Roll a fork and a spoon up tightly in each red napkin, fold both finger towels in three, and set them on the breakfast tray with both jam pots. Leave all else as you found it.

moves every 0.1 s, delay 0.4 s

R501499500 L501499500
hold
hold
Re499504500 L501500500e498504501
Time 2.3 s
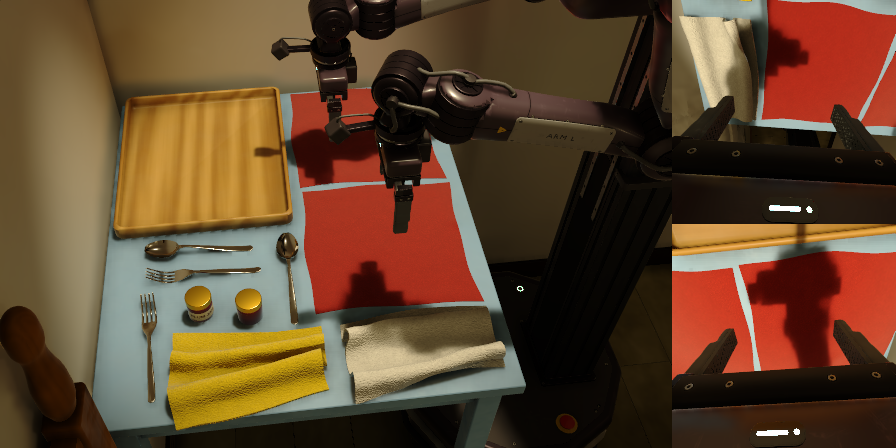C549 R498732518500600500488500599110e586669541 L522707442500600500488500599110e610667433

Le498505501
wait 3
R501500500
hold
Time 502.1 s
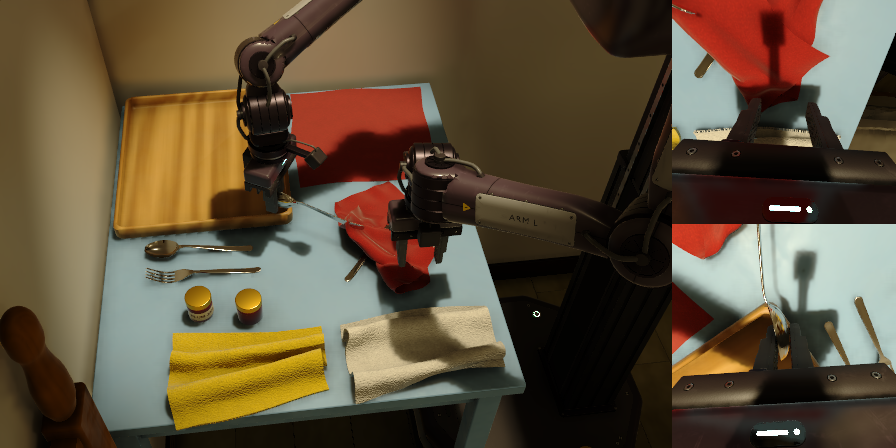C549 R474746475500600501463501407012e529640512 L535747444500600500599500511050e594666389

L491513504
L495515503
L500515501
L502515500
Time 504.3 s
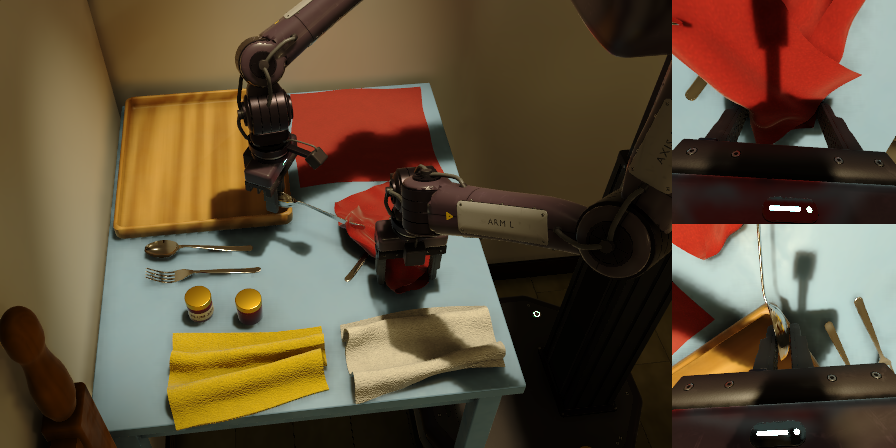C549 R474746475500600501463501407012e528640512 L531760446500600500599500512075e585666391

L502501500500500500493
L502501500500500500493
hold
L501501500500500500493
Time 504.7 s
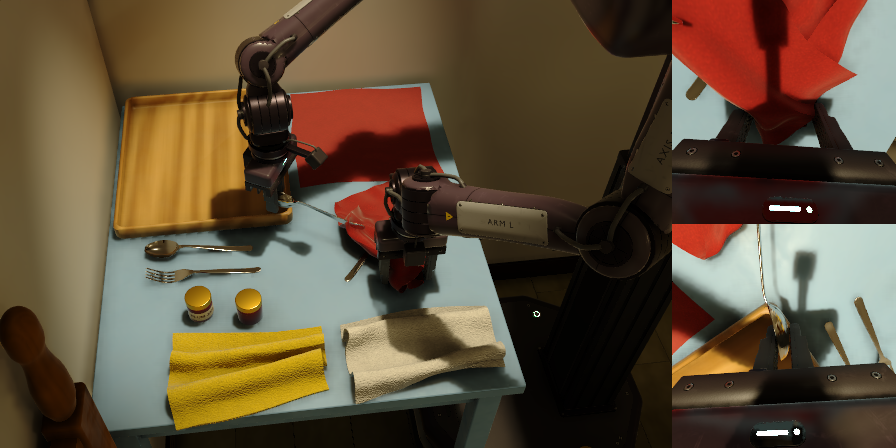C549 R474746475500600501463501407012e528640512 L531760446500600500599500512060e585665391

hold
L500501500500500500493
hold
L501501500500500500493
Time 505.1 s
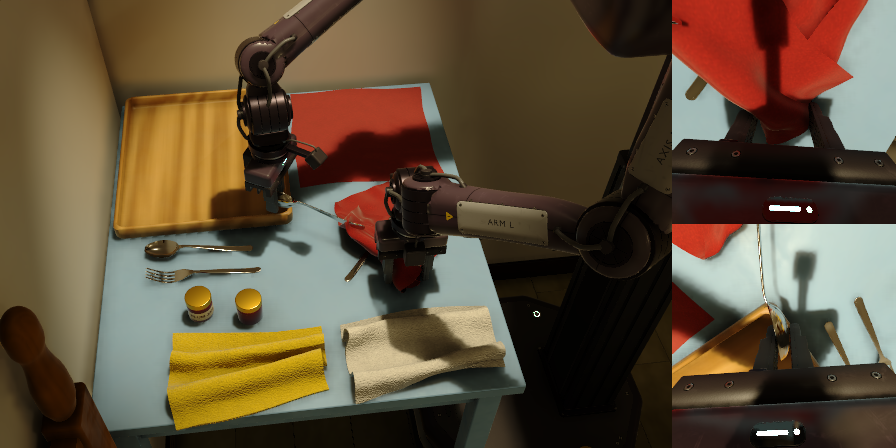C549 R474746475500600501463501407012e528640512 L531760446500600500599500512053e585666391

hold
L501501500500500500493
hold
L501501500500500500493
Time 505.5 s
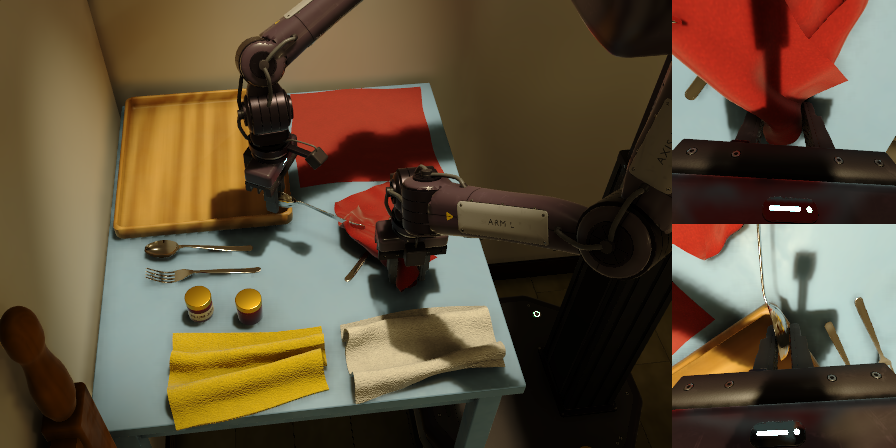C549 R474746475500600501463501407012e529640512 L531760446500600500599500512039e585666391

hold
L501501500500500500493
hold
L501501500500500500495
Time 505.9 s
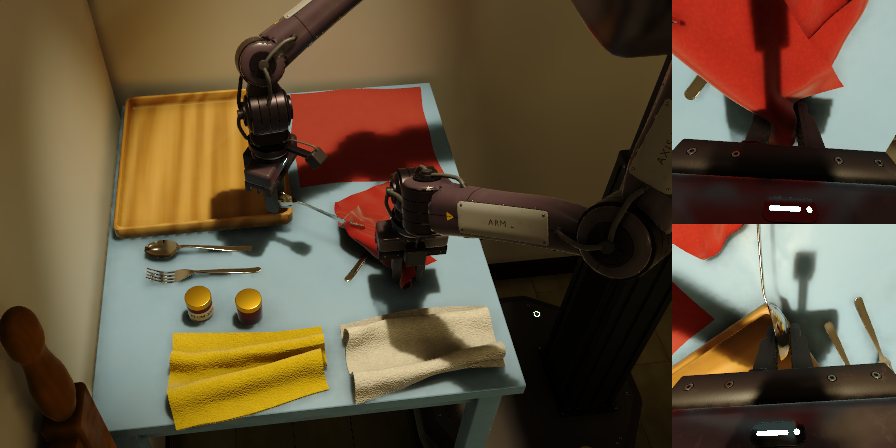C549 R474746475500600501463501407012e528640512 L531760446500600500599500512019e585666391

hold
hold
hold
L501501500500500500496
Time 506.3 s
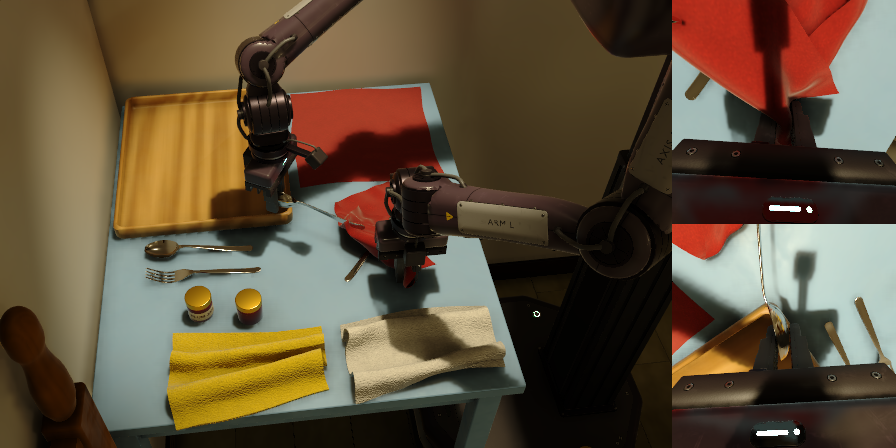C549 R474746475500600501463501407012e528640512 L531760446500600500599500512012e585665391

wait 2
L502497500
L503494501
L504491503
L506489504
L508490504
L509492505
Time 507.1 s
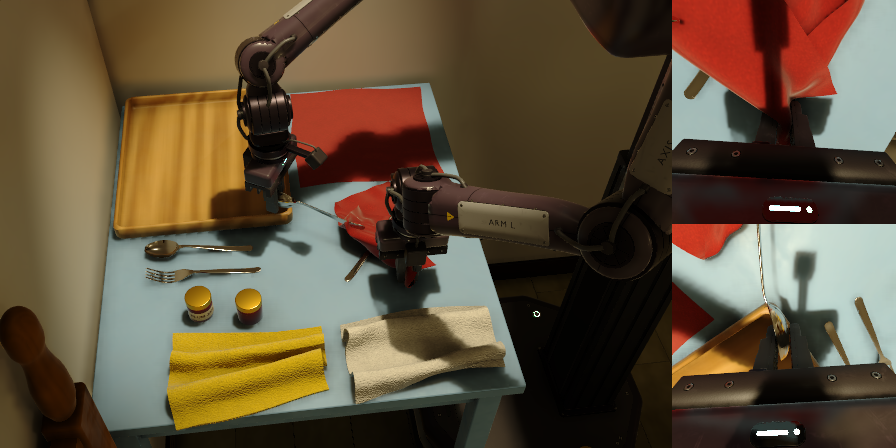C549 R474746475500600501463501407012e528640512 L531760446500600500599500512012e586666390

L511493506
L512494507
L512495508
L513496508
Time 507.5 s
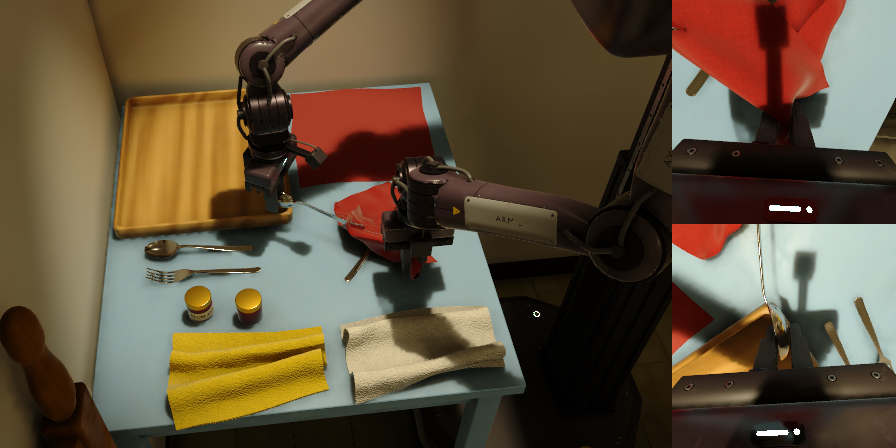C549 R474746475500600501463501407012e529640512 L534756447500600500599500512012e588666390

L512497508
L510499505
L506500503
hold
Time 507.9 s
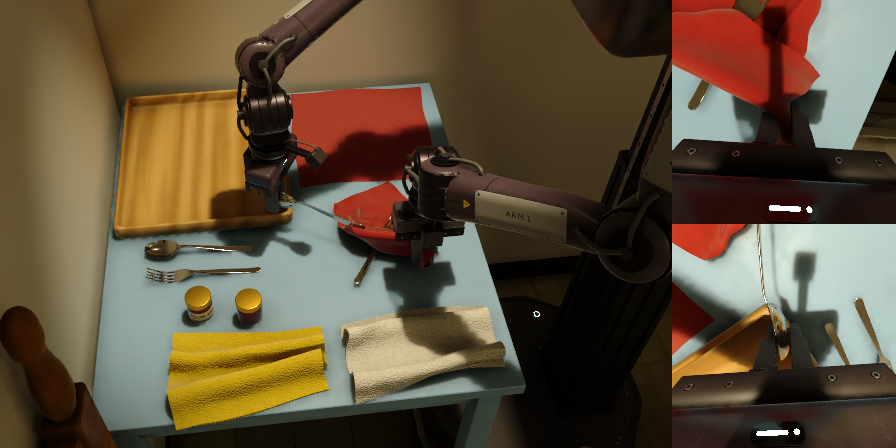C549 R474746475500600501463501407012e529640512 L538753450500600500599500512012e591666390

hold
hold
R502499501500500500497
L503499500
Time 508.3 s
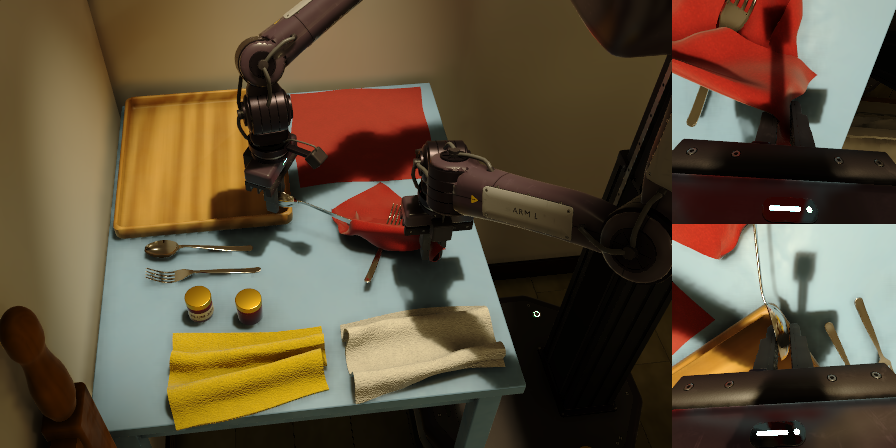C549 R474746475500600501463501407012e528640512 L541753452500600500599500512012e592667390

L506499499
L509500498
L511500497
L511500497
L511500497
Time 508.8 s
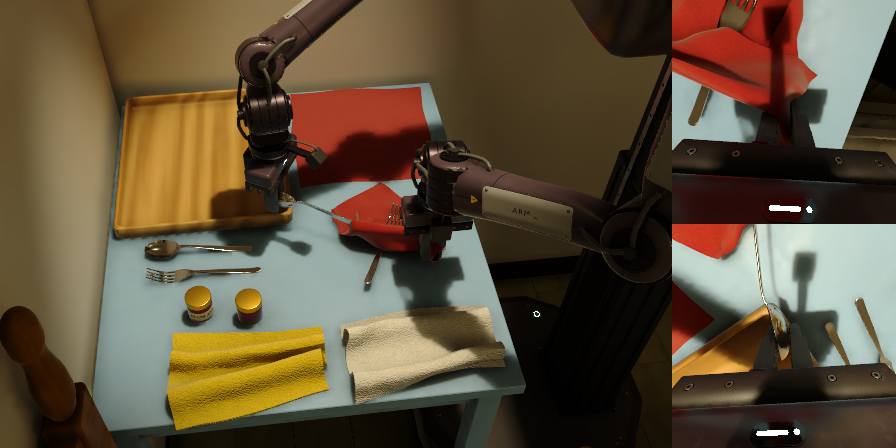C549 R474746475500600501463501407012e529640511 L541753452500600500599500512012e593667390

L511500497
hold
R499497502
hold
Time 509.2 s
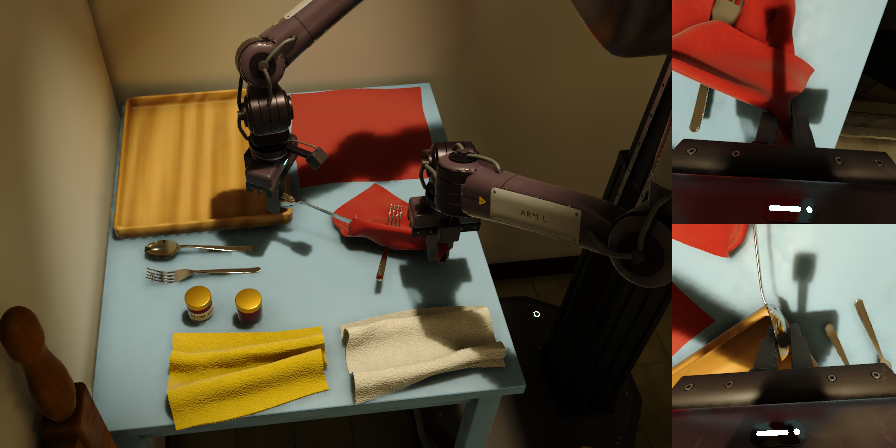C549 R475746475501600501463501407012e529640511 L544753452500600500599500512012e594666388

hold
L505500499
L509500498
L510500497
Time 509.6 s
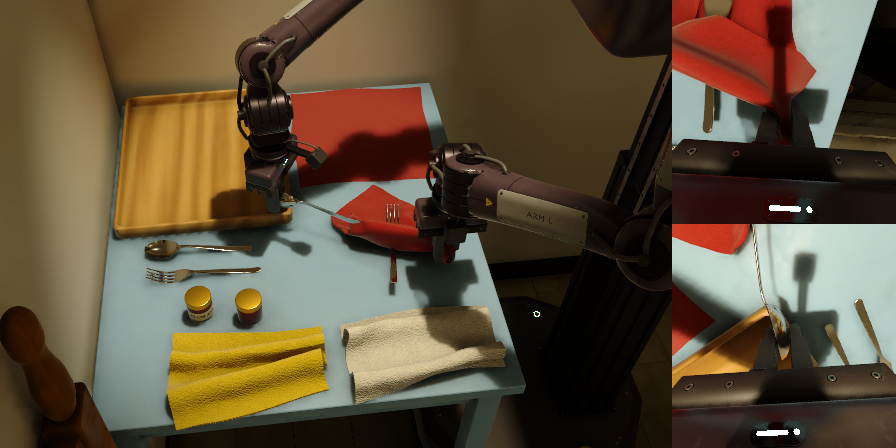C549 R474746475500600501463501407012e528639511 L547753451500600500599500512012e596666387

L509500497
L509500498
L509499498
L507499499
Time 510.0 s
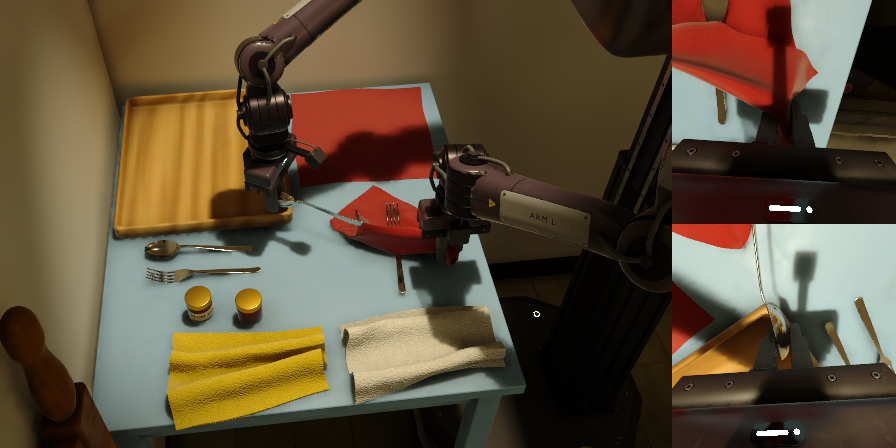C549 R474746475500600501463501407012e528639512 L549753450500600500599500512012e597666385

hold
hold
hold
hold
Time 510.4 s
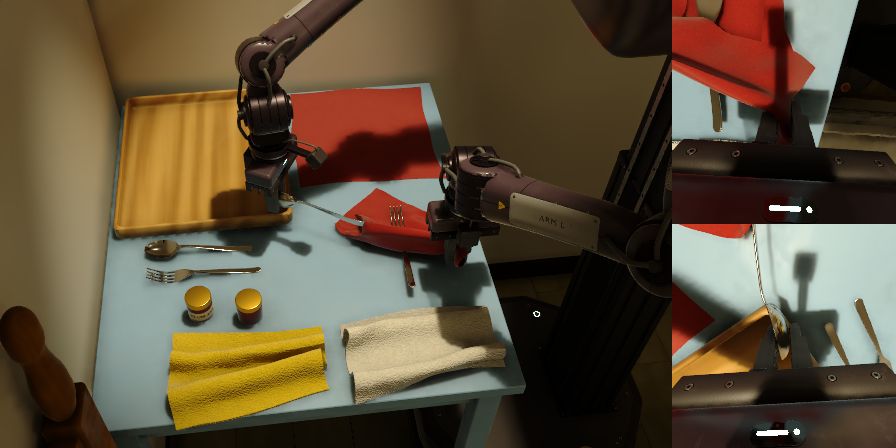C549 R474746475500600501463501407012e529640512 L552753449500600500599500512012e598665383

hold
L500500500
hold
hold
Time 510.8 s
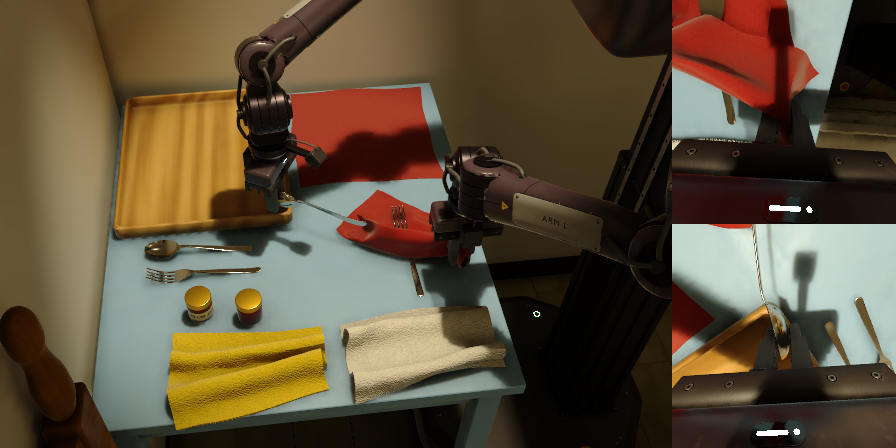C549 R474746475500600501463501407012e528639512 L553753449500600500599500512012e599665383

hold
R504495498499503500500
R505490496499507500500
R506488495500510500500
R507488494500513500500
R507493494499515500500
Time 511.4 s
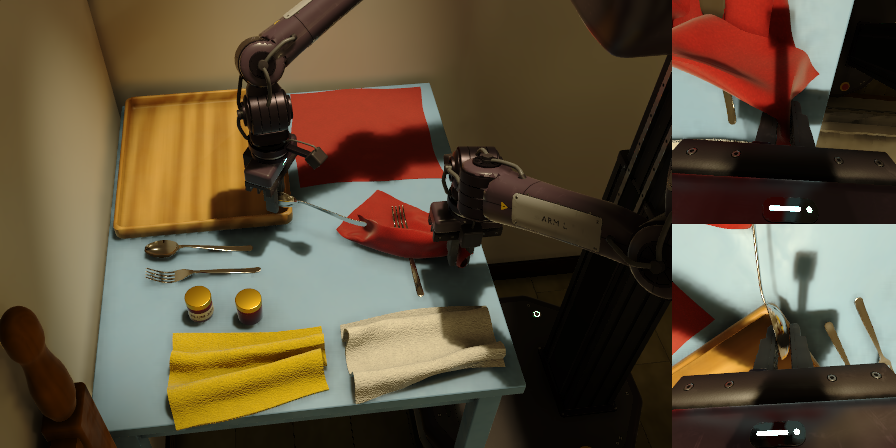C549 R474746475500600501463501407012e528639512 L553753449500600500599500512012e598665383

R505497494499516500500
R504500495500516500500
R504501495500517500500
R504501496500518500500
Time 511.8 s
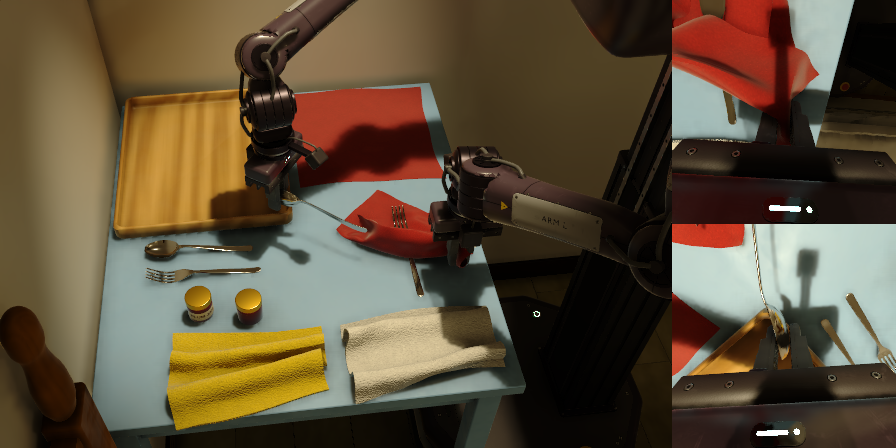C549 R476742473500600500449500414012e529641516 L553753449500600500599500512012e598665383

R503501495500518500500
R503502495500518500500
R503503496500519500500
R503503497500518500500
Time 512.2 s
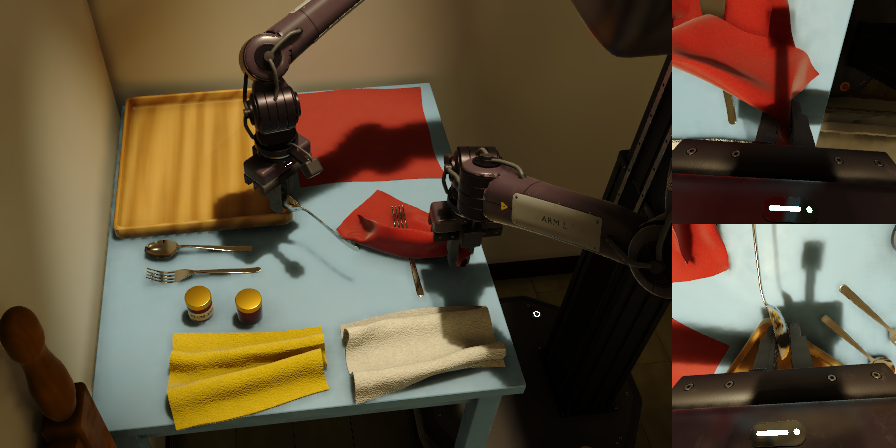C549 R477742470500600500430500429012e530643516 L553753449500600500599500512012e598665383

R503503497500517500500
R502504497500517500500
R502504497500516500500
R503504497500514501500
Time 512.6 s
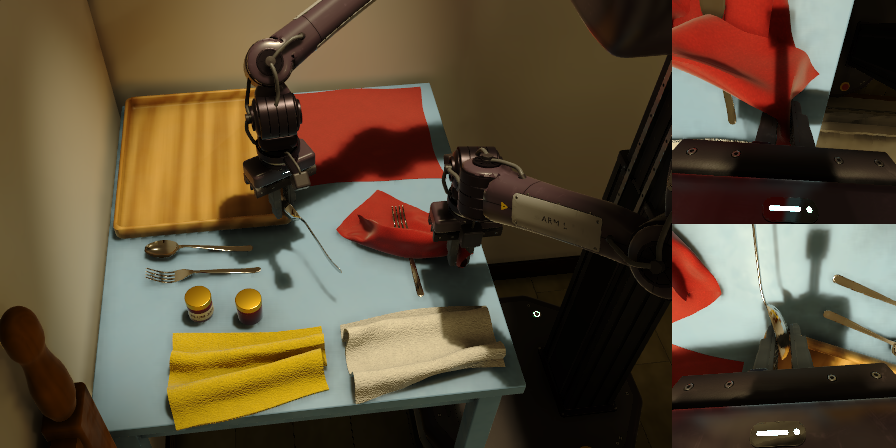C549 R478743468500600500412500452012e532644514 L553753449500600500599500512012e598665383

R503505497500513501500
R502505498500512500500
R502505499500510500500
R502506499500507500500
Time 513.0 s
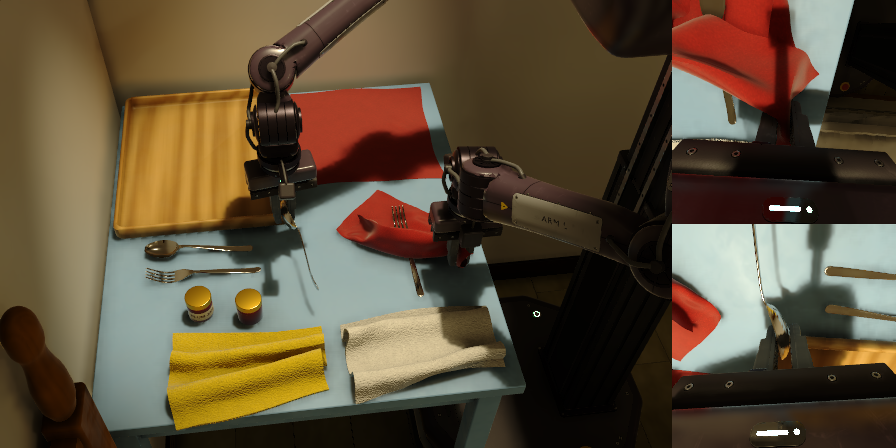C549 R478745467500600500403500476012e533645512 L553753449500600500599500512012e598665383

R502507499499506500500
R501508499499504500500
R502510499500503499500e498492479
R501511499500502498500e498488472
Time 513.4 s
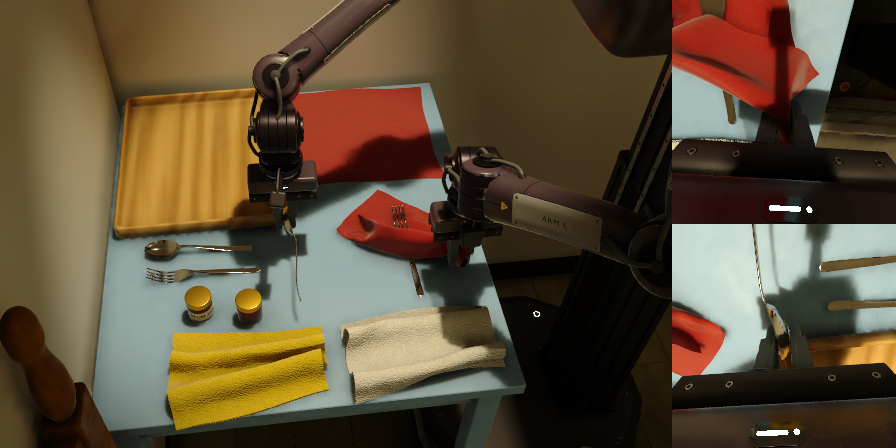C549 R479748465500600500400500492012e534646509 L553753449500600500599500512012e598665383

R501513498500501498500e500489474
R502512497
R505509501501500498500
R506504505 L501499501
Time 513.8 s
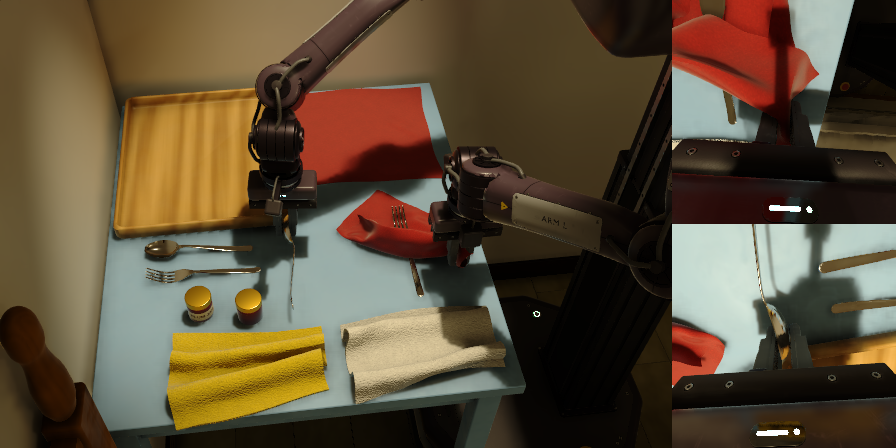C549 R479753465501600500400501501012e534644504 L553753449500600500599500512012e598665383

hold
R502498502
hold
hold
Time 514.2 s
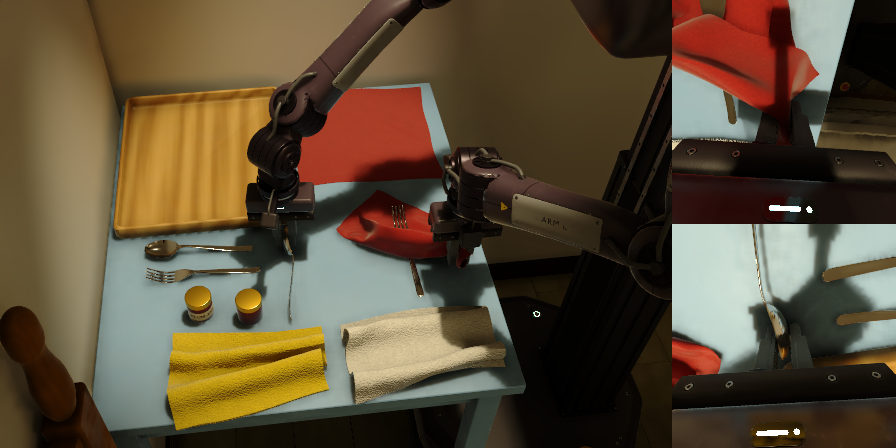C549 R479758464504600500400504502012e536643496 L552753449500600500599500512012e598665383

hold
hold
hold
R501497502
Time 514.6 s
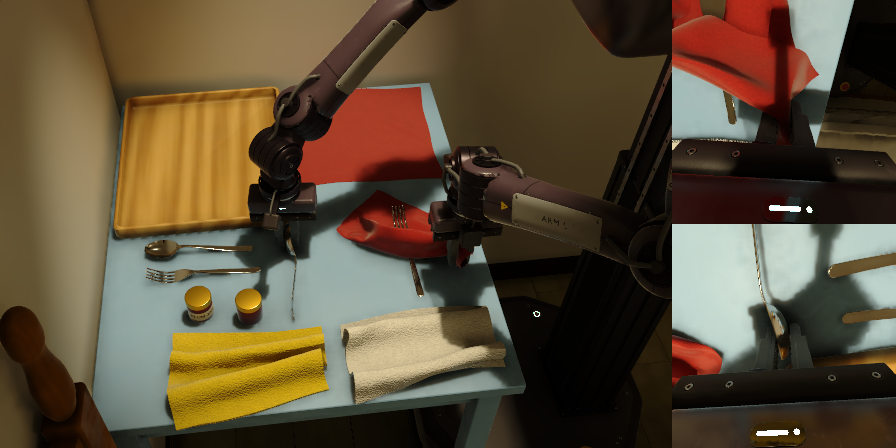C549 R480759464505600500400505502012e537644496 L552753449500600500599500512012e598665383

hold
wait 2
R502498501500500500515
hold
hold
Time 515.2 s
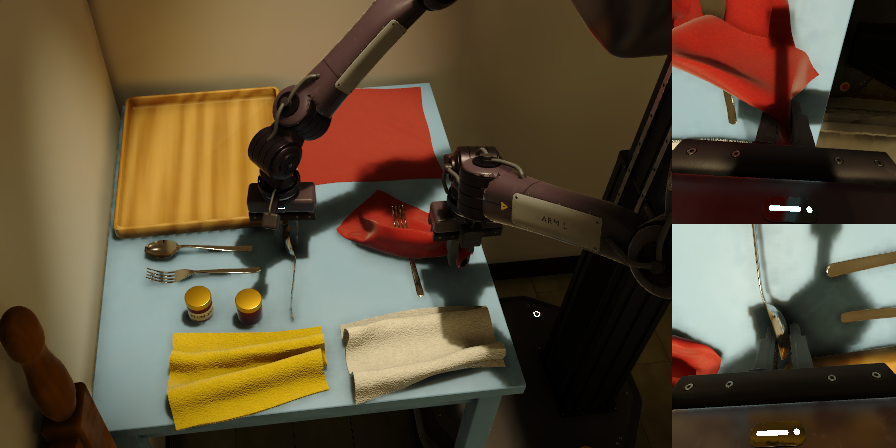C549 R479759465505600500400505502012e536644496 L552753449500600500599500512012e598665383

hold
hold
hold
R503498501500500500527
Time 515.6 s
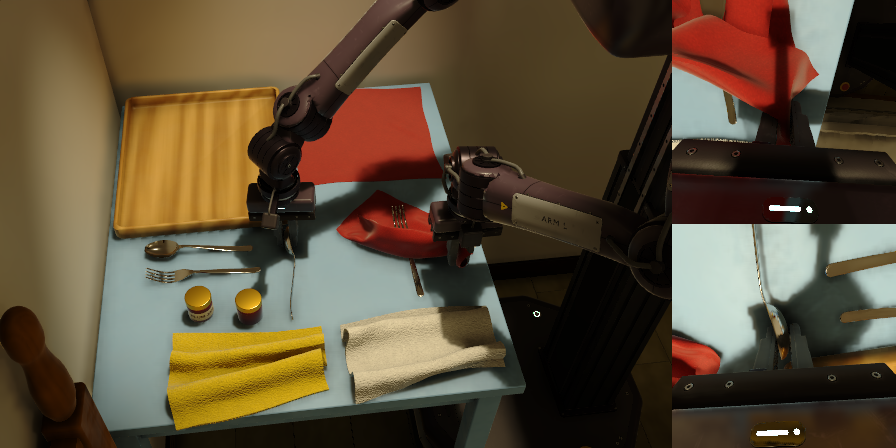C549 R479759465505600501400505502012e537644496 L552753449500600500599500512012e598665383

hold
hold
hold
hold
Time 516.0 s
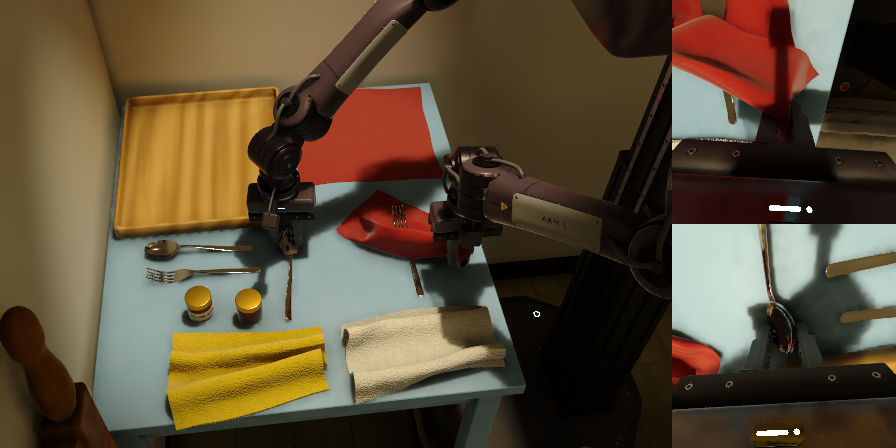C549 R479759464505600500400505502034e537644496 L552753449500600500599500512012e598665383

hold
R500491501499501501500e511517515
R501486501499500502500e519528526
R505482504500498503500e520526528
R506477503500497503497e519521524
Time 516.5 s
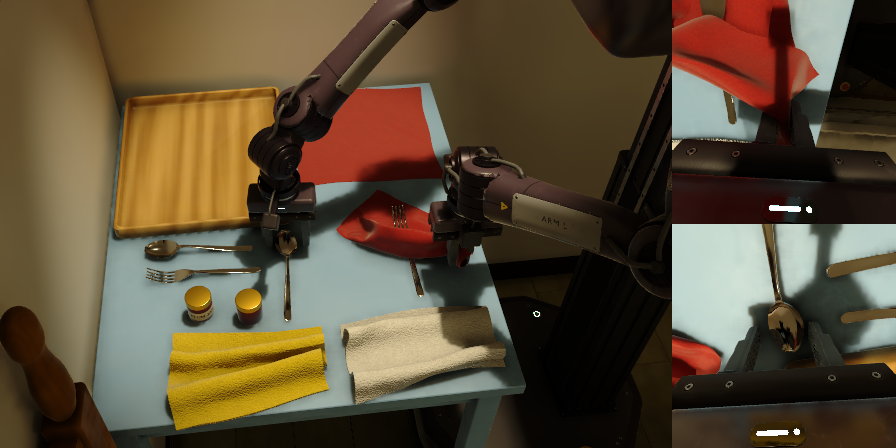C549 R479759464505600501400505502054e537644496 L552753449500600500599500512012e598665383

R510477505499497502500
R514482508500497501500
R524485513500495500496
R535487518500494500496
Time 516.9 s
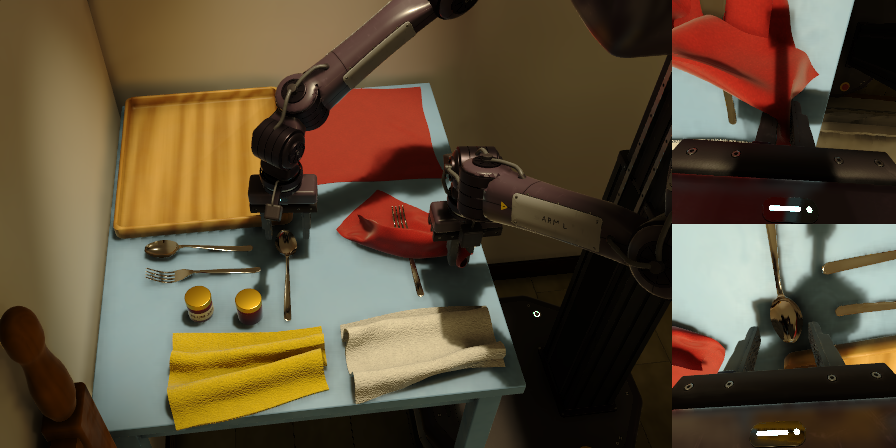C549 R480753465501600500400501501054e544653505 L552753449500600500599500512012e598665383

R543490522500494500495
R546493523500493500496
R545496521500493499500
R543499517500494499500
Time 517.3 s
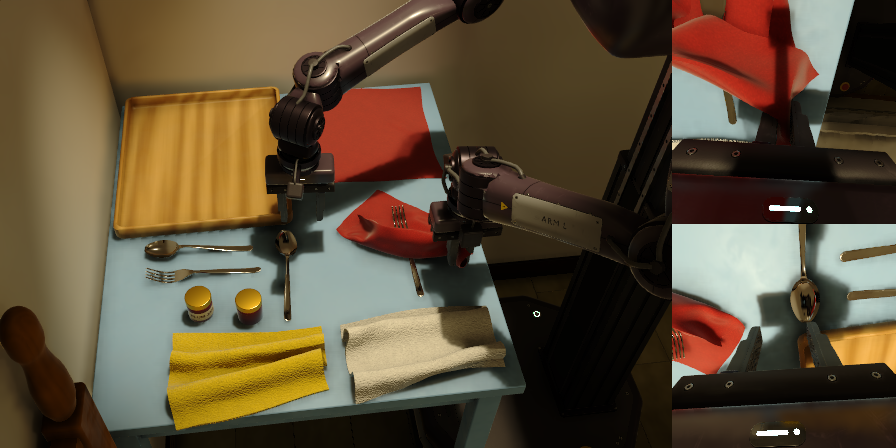C549 R486746468500600500400500495050e555662515 L552753449500600500599500512012e599665383

R540501514500494500500
R539502512500494500497
R534503510500495499500
R527503507500496499500
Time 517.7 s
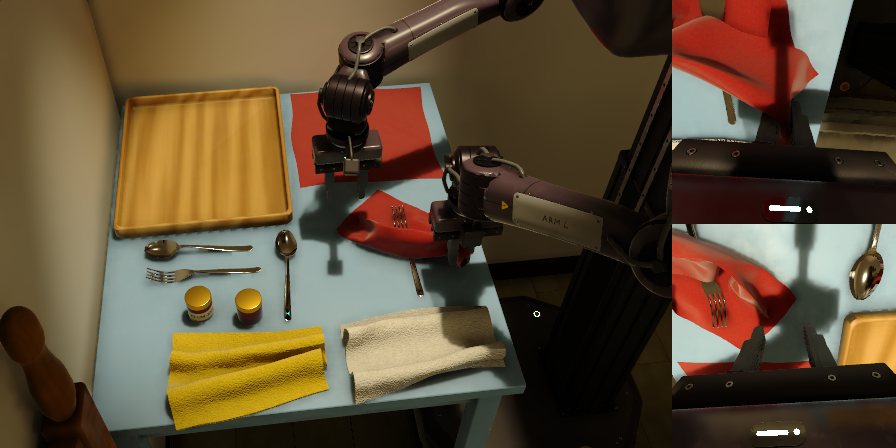C549 R505742477499600500401499485043e574668526 L553753449500600500599500512012e598665383

R517502504
R507501501500499500500
R501500500
hold
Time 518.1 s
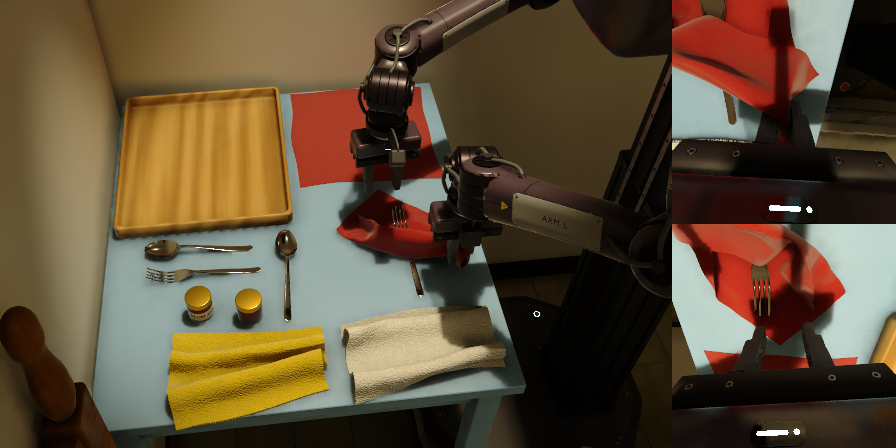C549 R523743483500600500403500476040e587668535 L553753449500600500599500512012e598665383

hold
hold
hold
R500501499
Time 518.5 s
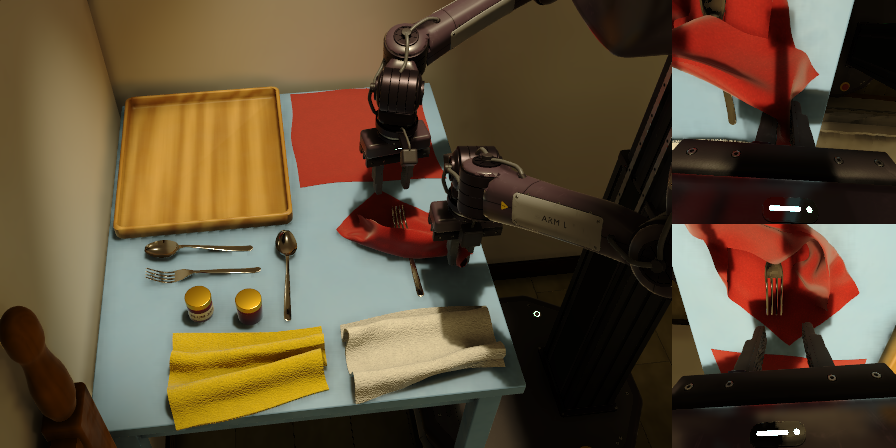C549 R525744483500600500403500475040e589668537 L552753449500600500599500512012e598665383

hold
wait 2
R506504497500502500497
R511509493500505500496
R513513491500506500500
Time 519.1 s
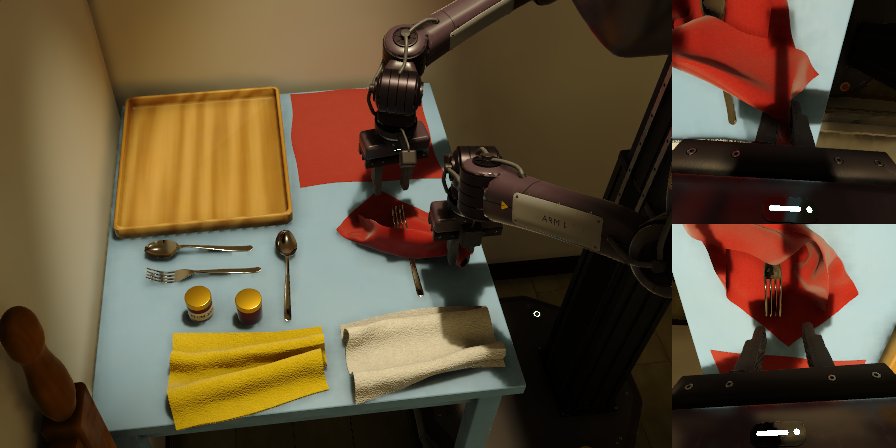C549 R525744483500600499403500475040e588668537 L553753449500600500599500512012e598665383

R511515491500506500500
R507515494
R503514497
R501512499
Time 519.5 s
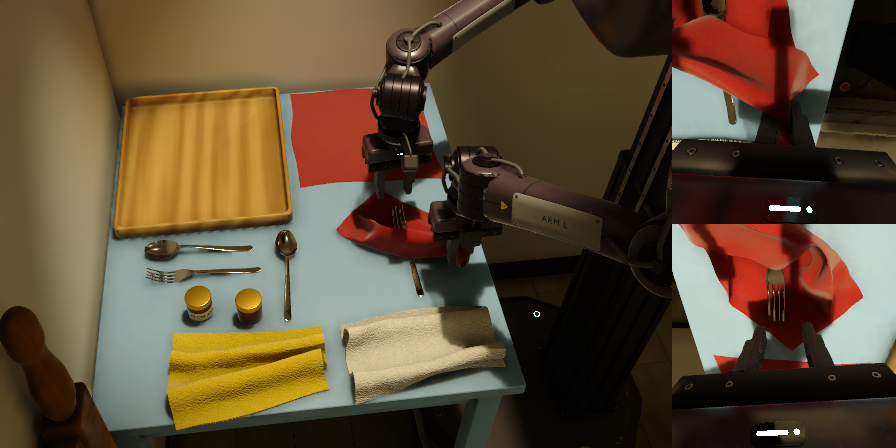C549 R527746482500600500402500478040e588668538 L552753449500600500599500512012e598665383

R501511499
R501508500
R501505500
hold
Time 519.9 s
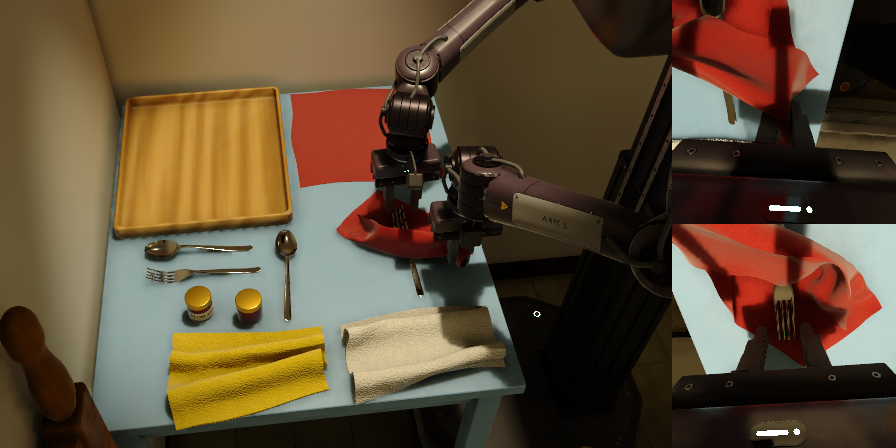C549 R530753479500600500401500483036e586667539 L553753449500600500599500512012e598665383

hold
R501500500
R501500500
R501500500500500500497
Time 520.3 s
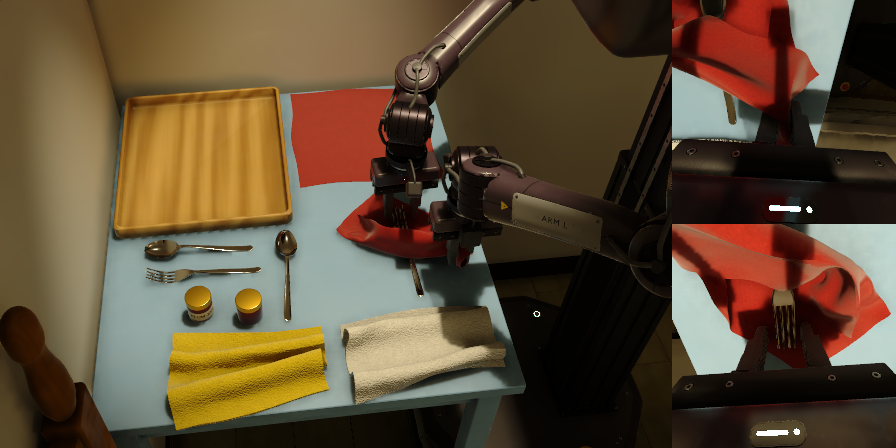C549 R530757479500600500401500483036e584667539 L552753449500600500599500512012e598665383

hold
hold
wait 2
R501499500500500500497
hold
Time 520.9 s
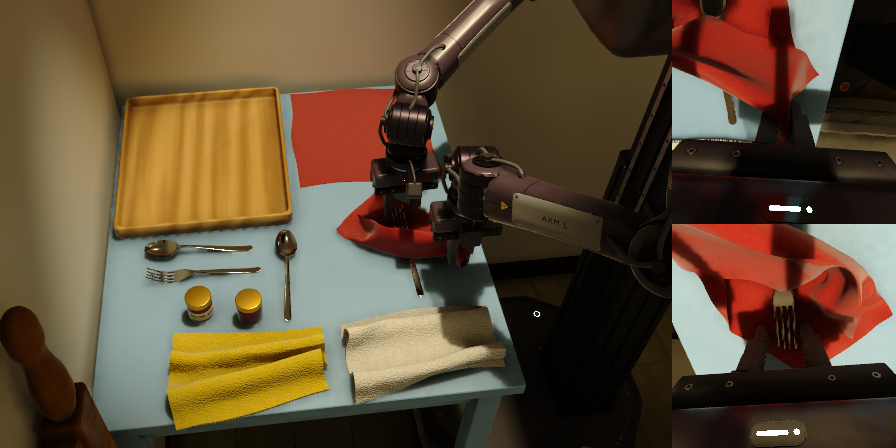C549 R530757479500600500401500483036e584667539 L552753449500600500599500512012e598665383

R501499500500500501497
hold
R500500500500500500497
hold
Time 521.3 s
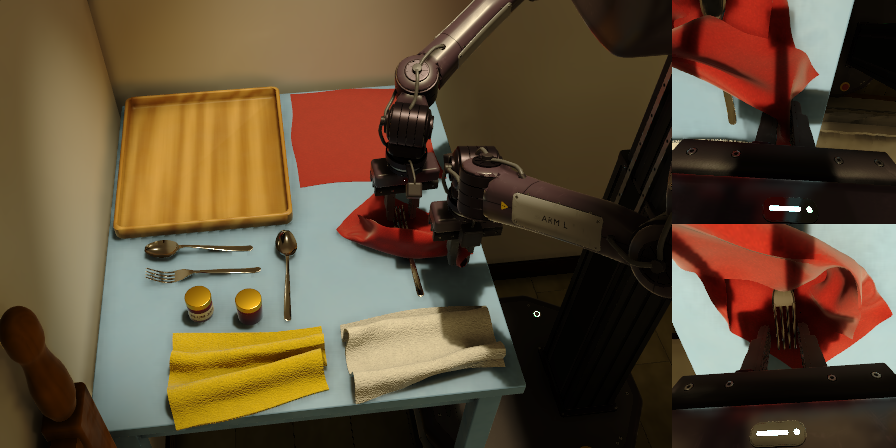C549 R530757479500600500401500483030e584667539 L552753449500600500599500512012e598665383

R501499500500500500497
hold
R501500500500500500497
R501500500
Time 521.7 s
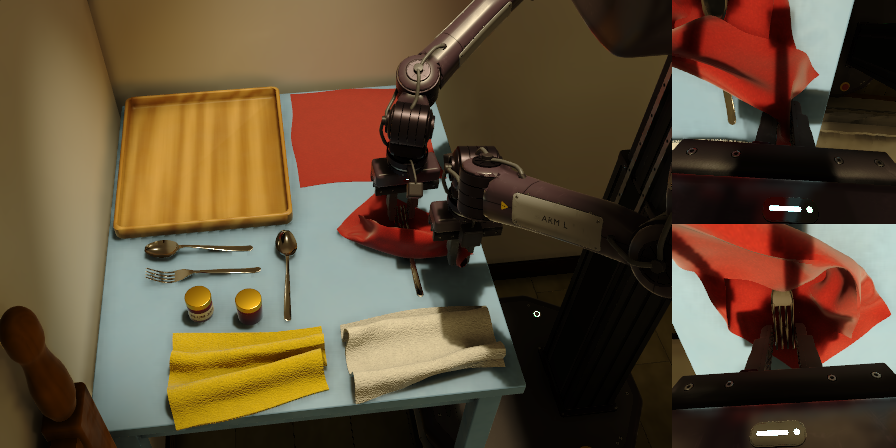C549 R530757479500600500401500483024e584667539 L552753449500600500599500512012e598665383

hold
hold
R500498504 L497498497
R499496508 L493497494
R499496510 L492496492
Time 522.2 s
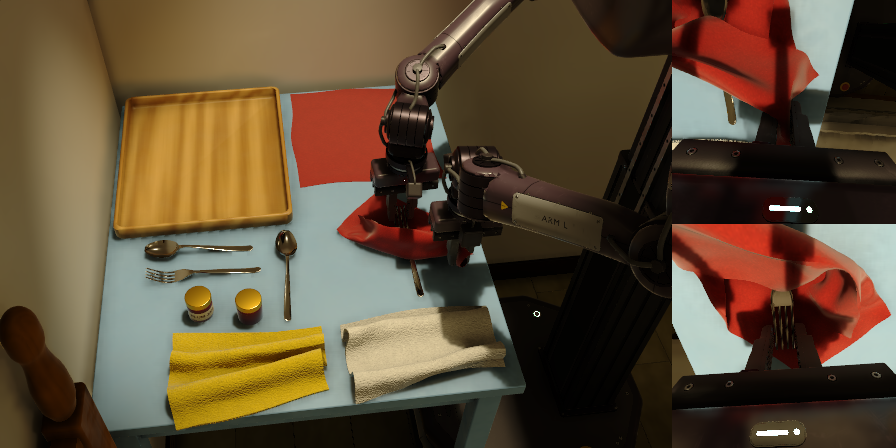C549 R530757479500600500401500483024e584667539 L552753449500600500599500512012e598665383

R499496510 L492496492
R499496509 L492495492
R499496509 L493496493
L496498496
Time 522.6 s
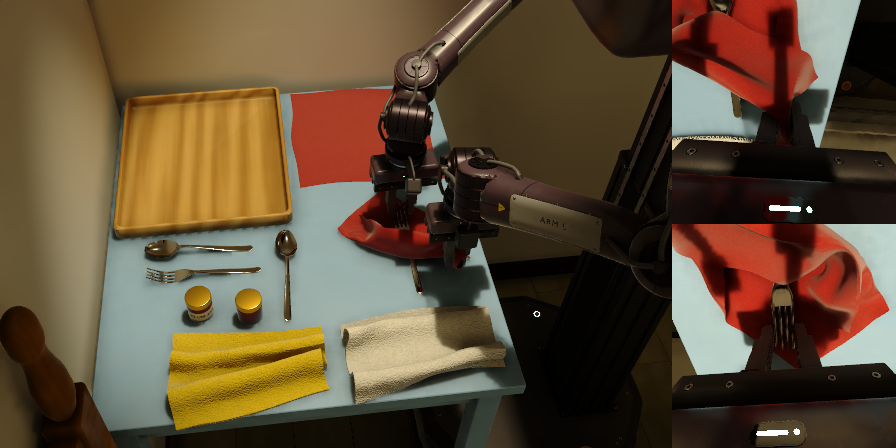C549 R530756480500600500401500483024e585667540 L551752448500600500599500512012e598665383

R500499502 L499499499
hold
hold
hold
